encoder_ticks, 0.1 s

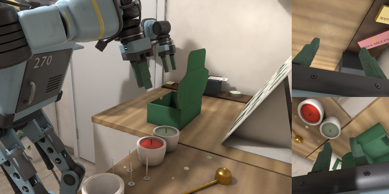R joints 111 39 -76 109 79 -94 27, 521 -161 1030, 27 5 -96, -63 76 -14, 36. L joints 100 71 -71 107 82 -81 20, 515 388 977, 27 -8 -96, 27 96 -1, 80. Torso joints 432. Base. Camera 679 -758 1185, -24 92 -30, 97 25 1
3316,2495,1187,3283,2945,974,2353,36,3181,2852,1243,3263,2980,1127,2272,80,432,0,0,2048

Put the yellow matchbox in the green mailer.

3315,2498,1187,3285,2944,975,2348,36,3158,2923,1256,3238,3010,1141,2190,84,432,0,0,2048
